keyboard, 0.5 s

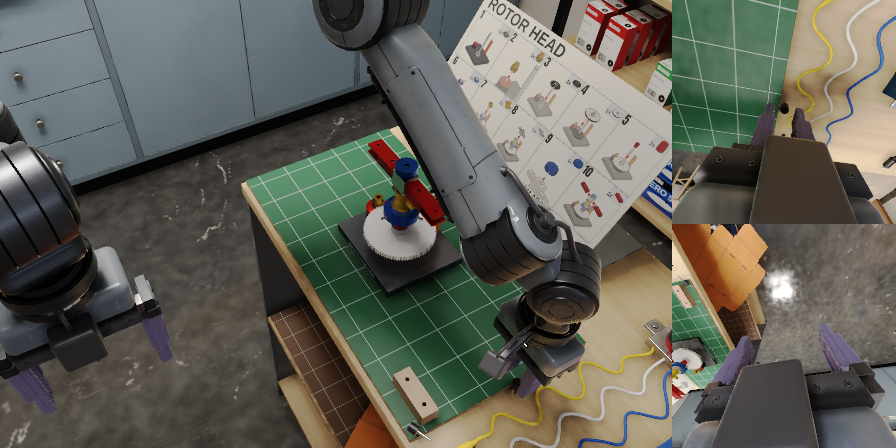R -209 492 263, 0 100 0, -88 0 -48, 94. L 235 728 376, 0 100 1, 48 1 -88, 27. Base. Camera 1619, 0 75 66, 100 0 0

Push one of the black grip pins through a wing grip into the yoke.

L> f15 w1
